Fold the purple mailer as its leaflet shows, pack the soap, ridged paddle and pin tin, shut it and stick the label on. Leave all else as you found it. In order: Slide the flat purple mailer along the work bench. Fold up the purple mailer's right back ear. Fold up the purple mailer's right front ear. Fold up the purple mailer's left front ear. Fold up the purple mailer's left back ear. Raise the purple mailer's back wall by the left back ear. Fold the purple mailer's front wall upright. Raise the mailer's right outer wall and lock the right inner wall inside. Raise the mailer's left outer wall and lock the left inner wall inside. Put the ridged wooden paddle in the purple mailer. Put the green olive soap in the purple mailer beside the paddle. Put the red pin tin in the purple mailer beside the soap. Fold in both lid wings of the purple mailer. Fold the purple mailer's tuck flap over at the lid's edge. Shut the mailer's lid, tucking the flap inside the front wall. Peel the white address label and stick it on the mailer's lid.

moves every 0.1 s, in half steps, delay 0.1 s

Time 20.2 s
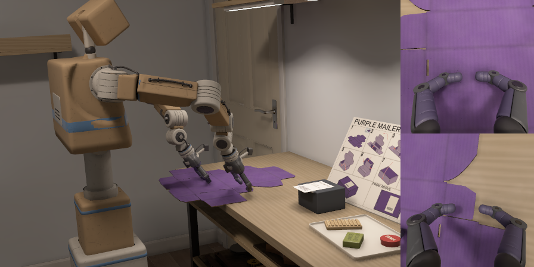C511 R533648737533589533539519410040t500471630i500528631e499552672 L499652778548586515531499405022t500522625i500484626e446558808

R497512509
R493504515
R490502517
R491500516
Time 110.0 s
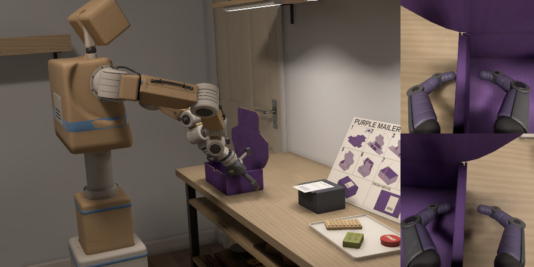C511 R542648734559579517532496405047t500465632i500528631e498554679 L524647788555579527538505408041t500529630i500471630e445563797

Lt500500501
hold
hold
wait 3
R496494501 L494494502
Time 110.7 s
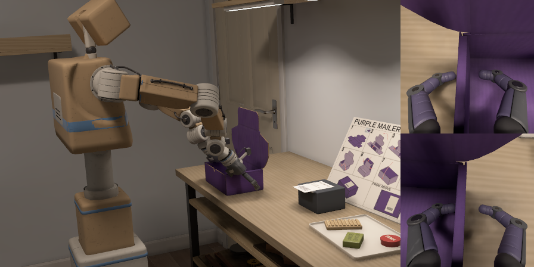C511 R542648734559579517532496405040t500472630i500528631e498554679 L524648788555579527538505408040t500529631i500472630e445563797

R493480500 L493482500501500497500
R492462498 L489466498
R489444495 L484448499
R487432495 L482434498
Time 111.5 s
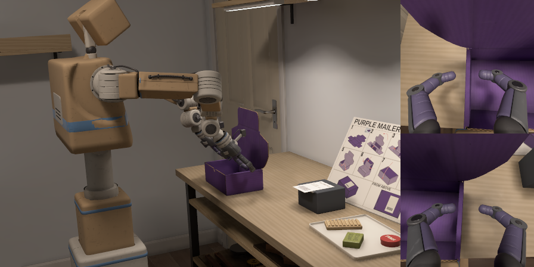C511 R537626731559579517532497405040t500472630i500528631e501541672 L519627787557578527537504407040t500529631i500472630e448550809

R491470497 L490470502
R496488501 L496488501
hold
hold
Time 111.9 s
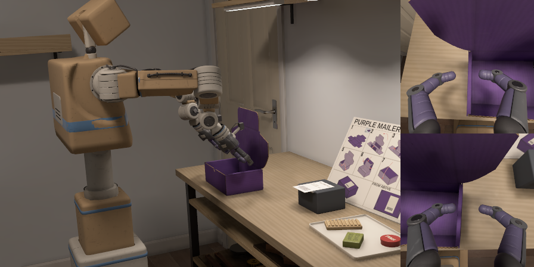C511 R537623730559579517532496405040t500472630i500528631e501539672 L518623787556578527538505408040t500529631i500472630e449548809

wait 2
R496496501 L494498502
L492498503
L492498503
hold
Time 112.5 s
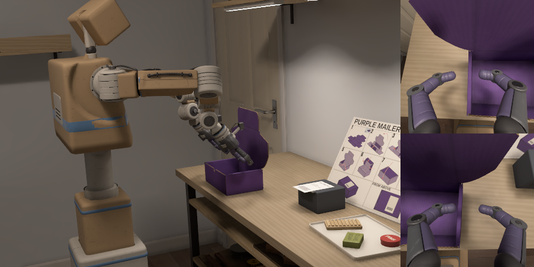C511 R536623730559579517532496405040t500472630i500528631e501539672 L517623787556578527538505407040t500529631i500472630e449548810

hold
Li500500501
Lt500503503i500497504
Lt500513511i500486512
Lt500530516i500469516
Lt500537512i500461512
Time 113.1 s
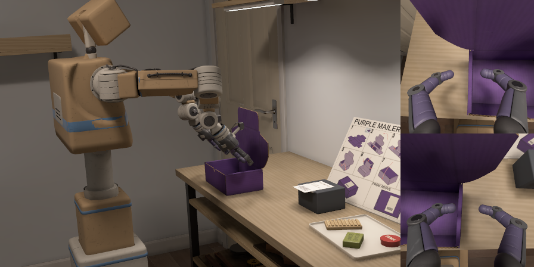C511 R536623730559579517532496405040t500472630i500528631e501539672 L517623788556578527538505408068t500542642i500458642e448548810

Lt500528505i500472506
Lt500517500i500483500
Lt500509499
Lt500505499
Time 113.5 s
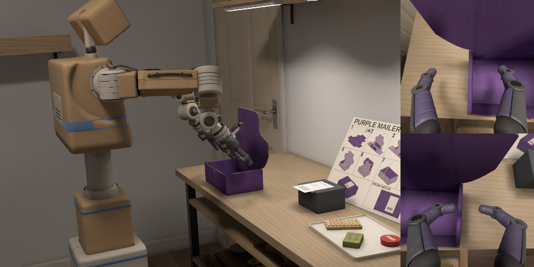C511 R536623730559579517532496405040t500472630i500528631e501539672 L517623788556578527538505408126t500573647i500427647e448548810

hold
Rt500497503i500503503
Rt500487512i500514512
Rt500472516i500531516
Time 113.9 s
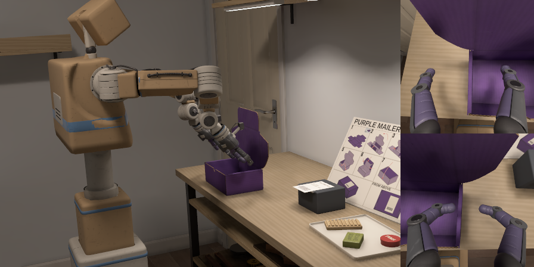C511 R536623730559579517532496405048t500468634i500532635e501539672 L517623788556578527538505408126t500575646i500426647e448548810

Rt500464513i500539512
Rt500471505i500527505
Rt500482500i500517500
Rt500491498
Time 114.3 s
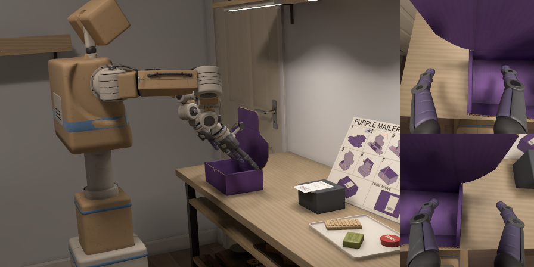C511 R536623730559579517532496405123t500430647i500570647e501539672 L517623788556578527538505408126t500575646i500426647e448548810

Rt500495499
hold
R496496501t500501500i500498500 Lt500498500i500502500
R482494488t500513500i500488500 L478496503t500487500i500512500
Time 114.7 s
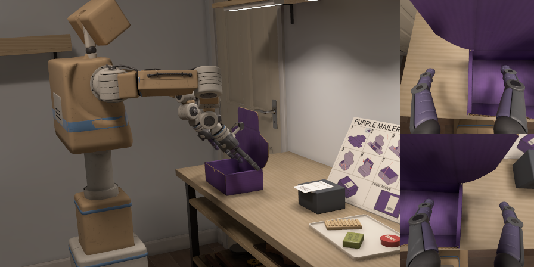C511 R536623730559579517532496405126t500426646i500573647e501539672 L517623788556578527538505408126t500574646i500427647e448548810

R463492472500502500500 L453496503
R461480447499516503500t500511500i500489500 L429488513497500502500t500489500i500511500e493490539
R471462423498536508500t500507500i500490500e499456496 L411480526494500509500t500493500i500511500e493464549
R481458406500548514500t500505500i500489500e497432492 L402474541494500512500t500495500i500511500e489440558
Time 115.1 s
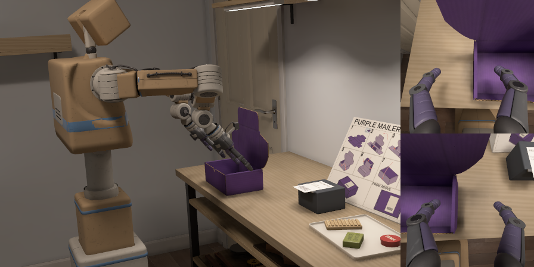C511 R530619720558581511521498402103t500440646i500559647e501535669 L504621790555580525537503407102t500560646i500441647e447545818

R486470395502554520500t500505500i500489500e493428473 L401474547493500515500t500495500i500511500e484426555
R485484387504554524500t500505500i500489500e491448445 L402472548493500517500t500494500i500511500e479416554
R484492382507554524500t500507500i500489500e488472423 L401470547493500517500t500493500i500511500e472412551
R482500383508552526500t500508500i500491500 L403470546493500517500t500492500i500511500e466416546
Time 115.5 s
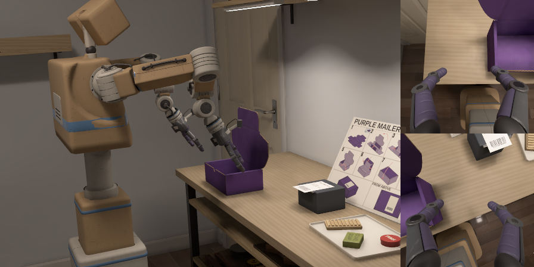C511 R527616696546589494484502401082t500447646i500546647e499524657 L484616800547586520536502407081t500553646i500454647e443528829

R482504386509550528500t500508500i500496500 L401470547493500517500t500492500i500511500e456428555
R483506388509548528500t500508500i500497500 L401470547493500517500t500492500i500512500e448448563
R482506386509548528500t500499500 L399472548493500517500t500492500i500512500
R483506405509542523500t500503500i500487498 L415476542494500516500t500492500i500512500
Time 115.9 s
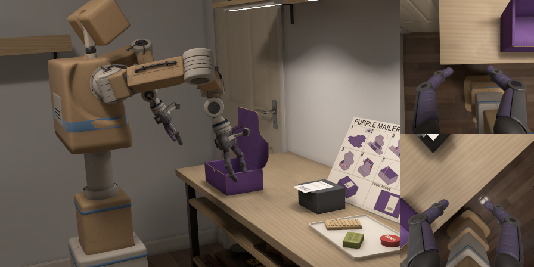C511 R523618672524596489450502414069t500456646i500541647e492525636 L464610809538591515536500407059t500543646i500468647e433517842

R485506425508532519500i500499500 L432480532495500513500t500489500i500512500
R491502455504520512500 L458486520t500488500i500506500
R496500481501508504500t500503500 L481494508t500488500i500506500
Ri500503500 L495498503t500487500
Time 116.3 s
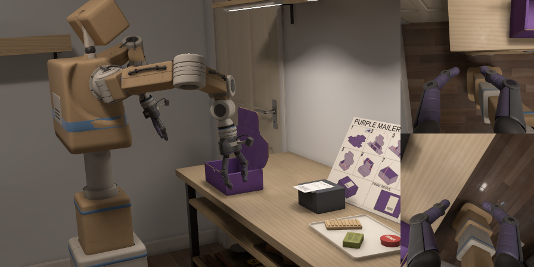C511 R521619661513599490436500423065t500458646i500539647e488527627 L454608814533594513535500406035t500529646i500478647e425514849

Lt500497499i500508498
Lt500499500i500501500
Lt500497500
Lt500496500 B500499502
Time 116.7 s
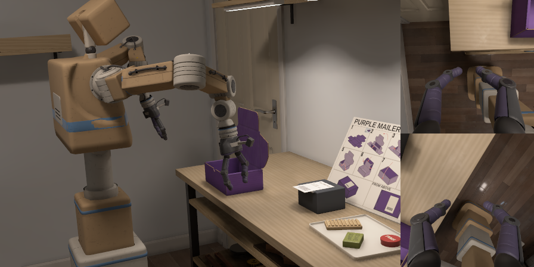C511 R521619661513599489436500423065t500459646i500540647e488527627 L454608814532594513535500407026t500524646i500481647e425514849

R497496502 B499494509
Li500499500 B498486521
B498478535
B497470547
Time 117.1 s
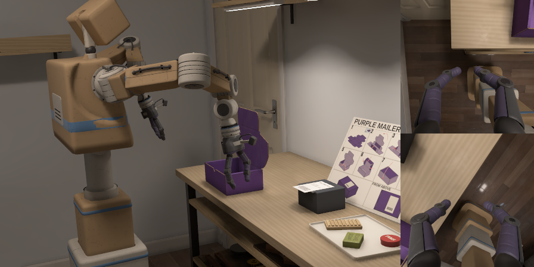C511 R526619664514599490441500420065t500459646i500540647e495527628 L450608812532594514541500409024t500521646i500480647e420514845

B496462559
B496457566
B497453573
B497451577
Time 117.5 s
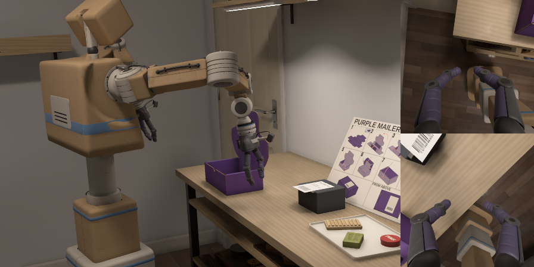C511 R542619672515599493457500410065t500459646i500540647e518527631 L440608804528594520557500418024t500521646i500480647e404514831

B496450578
L497498499 B496452575
B497455570
B497460562
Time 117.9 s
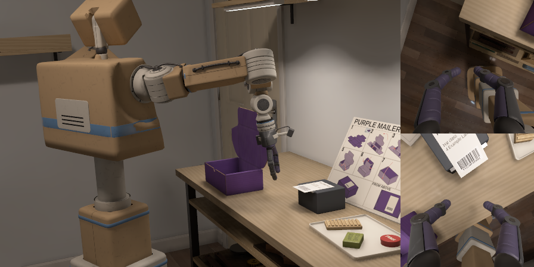C511 R558619685516599496477500403065t500459646i500540647e544527641 L430608792523594526574501432024t500521646i500480647e389514811

B497465554
B497474542
B498481530
B499490515
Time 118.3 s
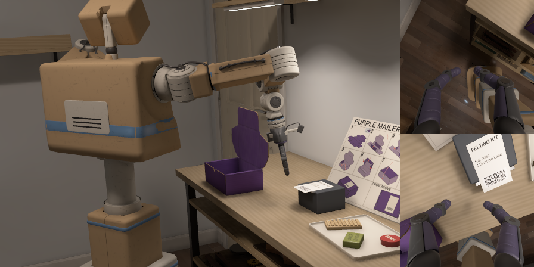C511 R567619696517599498490500400065t500459646i500540647e558527650 L425608784520594529582501443024t500521646i500480647e381514797

hold
hold
hold
hold
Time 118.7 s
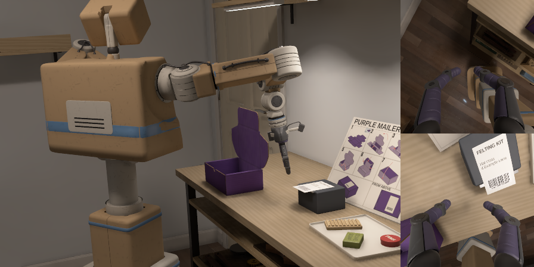C511 R567619697517599499491500400065t500459646i500540647e559527650 L425608784519594529582500443024t500521646i500480647e381514796

hold
hold
hold
R493494500503500501500
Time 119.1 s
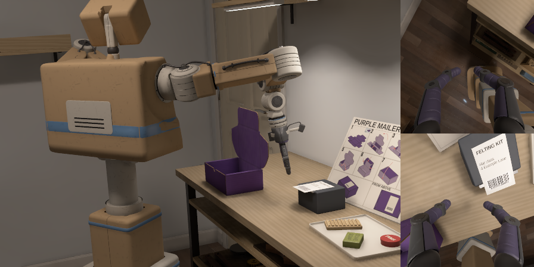C511 R567619696517599499491500400065t500459646i500540647e559527650 L425608784519594529582501443024t500521646i500480647e382514796

R472484498512496506500
R449470494526492513500
R428454487542488525500
R420444483554486536500
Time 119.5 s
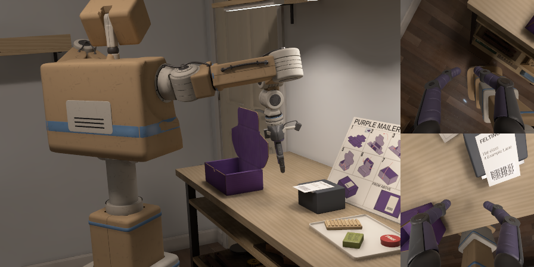C511 R558614696507598517495517402065t500459646i500540647e557529633 L425608784519594529582500443024t500521646i500480647e382514796

R442442469554488543500
R476444456551492542500
R527460440531500527500
R565482426512504511500
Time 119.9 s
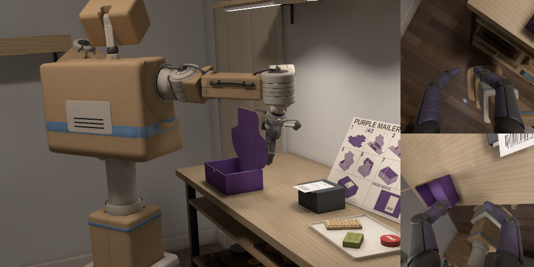C511 R552603688482586548492547412065t500459646i500540647e545542605 L425608783519594529582500443024t500521646i500480647e381514796

R585504422494502495500
R591520420483500483500e504478499
R586532424475496478500
R585544422474494477500
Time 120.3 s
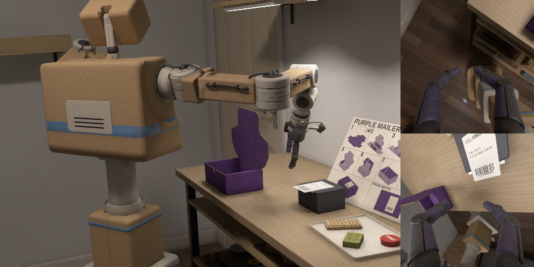C511 R571607671489591540496540409065t500459646i500540647e543540603 L425608784519594529582500443024t500521646i500480647e381514796

R577550422472494478500
R574554417471496479500
R566556413471500479500
R557558410472506481500
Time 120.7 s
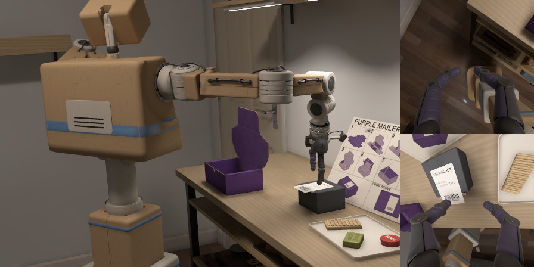C511 R587619654501597523503523403065t500459646i500540647e545538606 L425608784519594529582500443024t500521646i500480647e382514796

R550560404472512481500
R542558405472516481500
R528546417476518483500
R519534436481516486500
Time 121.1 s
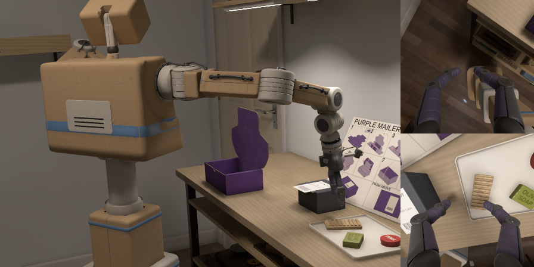C511 R597631635514599504494505400065t500459646i500540647e545539606 L425608784519594529582500443024t500521646i500480647e381514796

R508518463488510494500
R503506486
hold
hold
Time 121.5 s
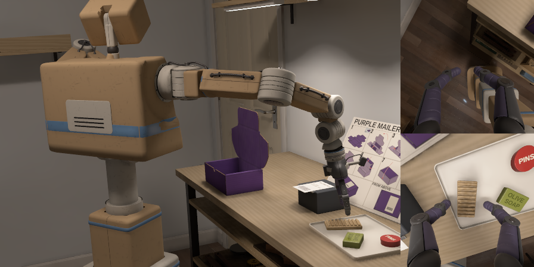C511 R598634631517599498490500400065t500459646i500540647e546539606 L425608784519594529582500443024t500521646i500480647e381514796

R497514499
R500532500
R501540502
R500538500
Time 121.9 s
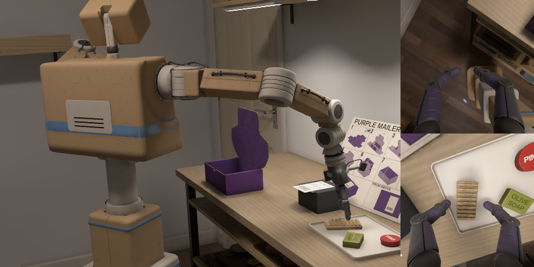C511 R599640631517599498490500401065t500459646i500540647e548540609 L425608784519594529582500443024t500521646i500480647e381514796

R497536499
R497530499
R496516501
R497502499
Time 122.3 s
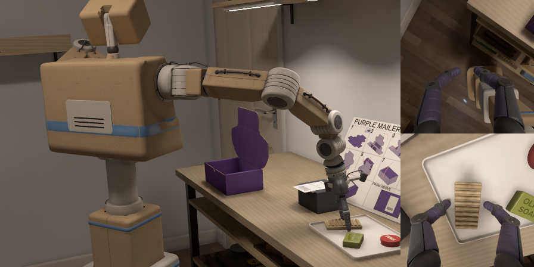C511 R599647631517599498490500400065t500459646i500540647e550541613 L425608784519594529582500443024t500521646i500480647e381514796

hold
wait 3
R500496500
hold
hold
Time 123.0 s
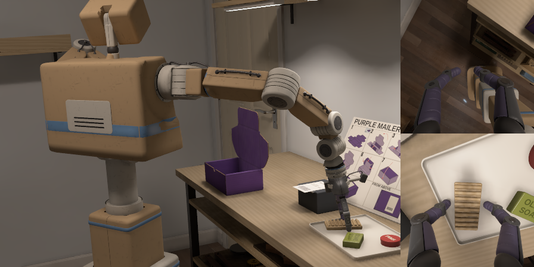C511 R599647631517599498490500400065t500459646i500540647e550541613 L425608784519594529582500443024t500521646i500480647e381514796

hold
Rt500512500i500488500
hold
Rt500511500i500488500
Rt500503499i500494499
Rt500509497i500485496
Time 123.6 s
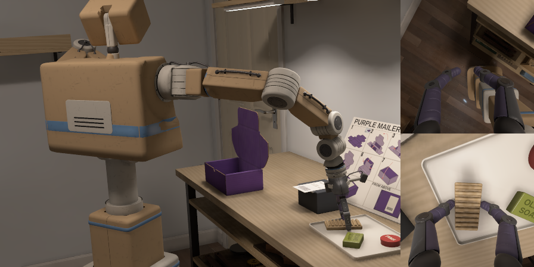C511 R599647631517599498490500400048t500468646i500533647e550541613 L425608784519594529582500443024t500521646i500480647e381514796

Rt500514495i500477493
Rt500515496
Rt500517496i500476494
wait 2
R497468499i500476493
R495440503
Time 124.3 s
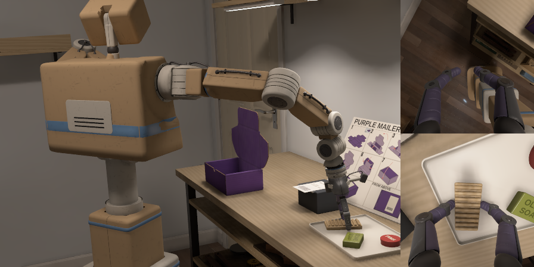C511 R599645631517599498490500400046t500469646i500532647e549540612 L425608784519594529582500443024t500521646i500480647e381514796

R483420521506490505500
R472416544511478512500
R457426571515468519500
R445440589518464522500
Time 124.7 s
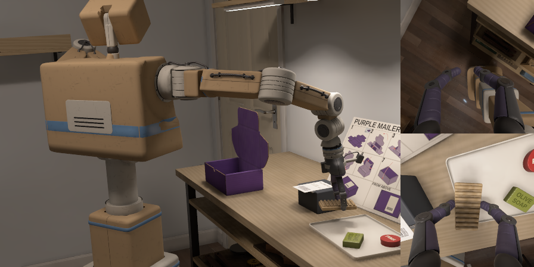C511 R594629639510599507503506400046t500469646i500532646e546538607 L425608784519594529582501443024t500521646i500480647e381514796

R435450599516468520500
R430458599515474514500
R425466598514478510500
R423470600515484507500
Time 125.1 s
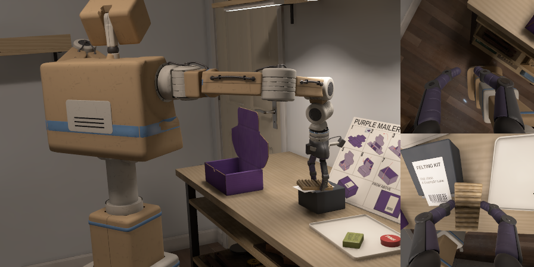C511 R580621660498598518522518404046t500469646i500532646e548537609 L425608784519594529582501443024t500521646i500480647e382514796

R420476599514490503500
R419482600513496498500
R417490601513500498500
R415494603513502498500
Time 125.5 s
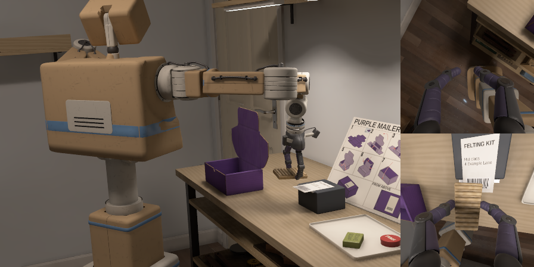C511 R564617682498596527526526407046t500469646i500532646e550537613 L425608784519594529582501443024t500521646i500480647e382514796

R416496600513502498500
R416498600513500498500e530498567 Le500504500
R418500596514496500500e530494579
R418500596513494501500
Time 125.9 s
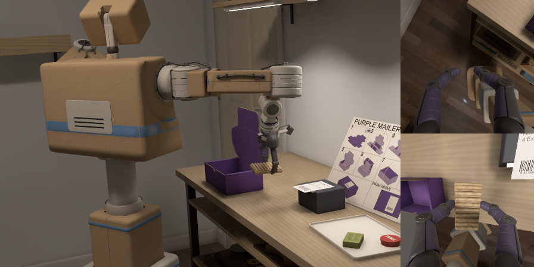C511 R547617703499594535527534410046t500469646i500532646e556537627 L425608784519594529582501443024t500521646i500480647e382514796

R415500595509488499500
R418498599505484497500
R426500605494484492500
R440506610484488484500
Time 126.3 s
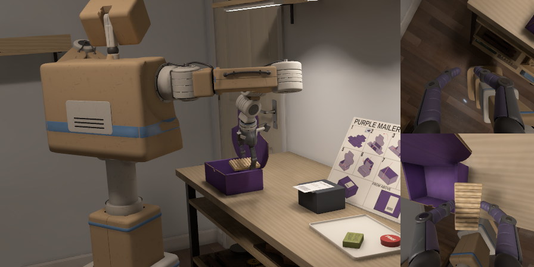C511 R531618724498593537536535413046t500469646i500532646e559536655 L425608784519594529582501443024t500521646i500480647e382514796

R462512617474498479500e441480709
R480518621464508476500e403478711
R496520600463514482500e391478668
R506516576470516484500e395490626
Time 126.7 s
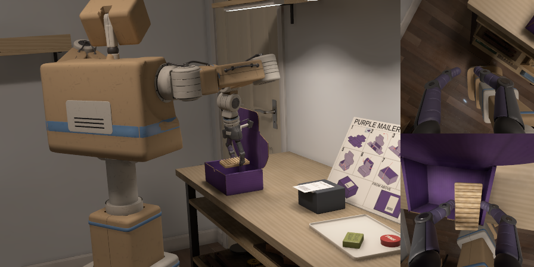C511 R527623748512598513536508407046t500469646i500532646e542532696 L425608784519594529582500443024t500521646i500480647e382514796

R509504538484510491500e438498565
hold
hold
R501500494502500499500
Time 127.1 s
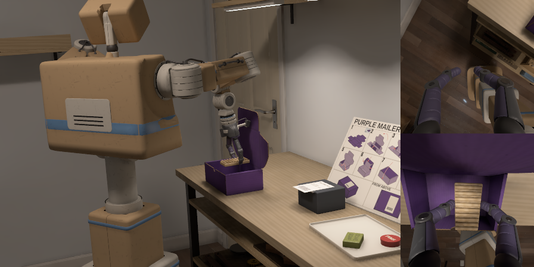C511 R528624752516599505532500405046t500469646i500532646e534532704 L425608784519594529582500443024t500521646i500480647e382514797

hold
hold
hold
R501496497
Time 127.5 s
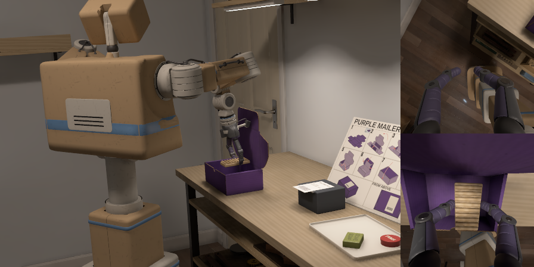C511 R528624753517598506532500405046t500469646i500532646e534532704 L425608784519594529582500443024t500521646i500480647e382514797

R501510497
R501536497
R498560497
R499572496
R499568496
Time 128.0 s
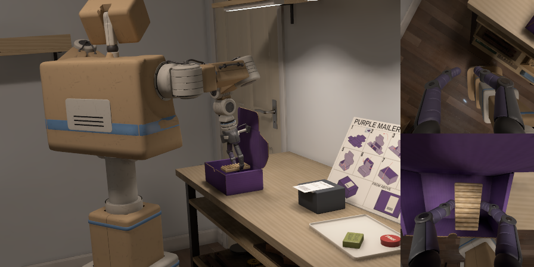C511 R528633753517598505532500405046t500469646i500532646e533539705 L425608784519594529582500443024t500521646i500480647e382514797

R499554498
R499542498
R498532497
R498520497
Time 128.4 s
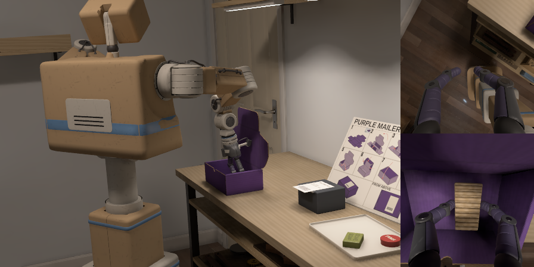C511 R528645753517598505532500405046t500469646i500532646e530546706 L425608784519594529582500443024t500521646i500480647e382514797

R501508497
hold
hold
hold
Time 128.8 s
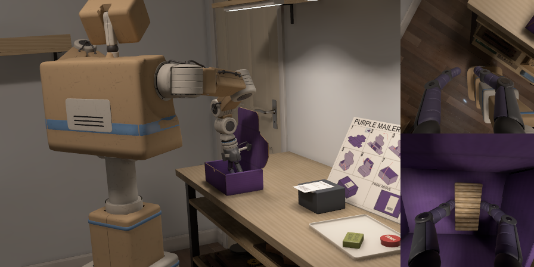C511 R528647753517598506532500405046t500469646i500532646e530547706 L425608784519594529582500443024t500521646i500480647e382514797

hold
R499498496
R501498494
R501498494
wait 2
Rt500512497i500482495
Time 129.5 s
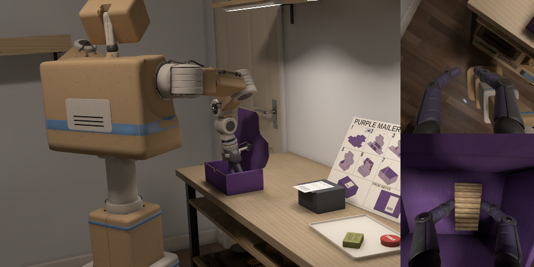C511 R528647752517598506532500405046t500469646i500532646e531547706 L425608784519594529582500443024t500521646i500480647e382514797

Rt500504499i500494499
Rt500499500i500501500
Rt500497500i500503500
Rt500495500i500505500
Rt500493500i500507500
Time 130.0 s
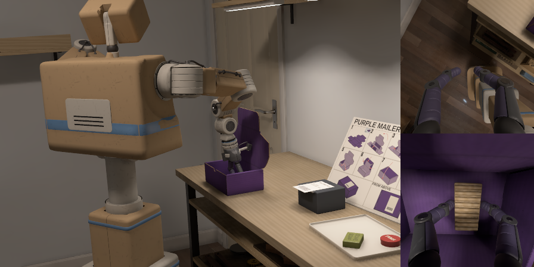C511 R528647752517598506532500405051t500466646i500534646e530547706 L425608784519594529582500443024t500521646i500480647e382514797

Ri500507500
Rt500497500i500506500
Ri500505500
hold
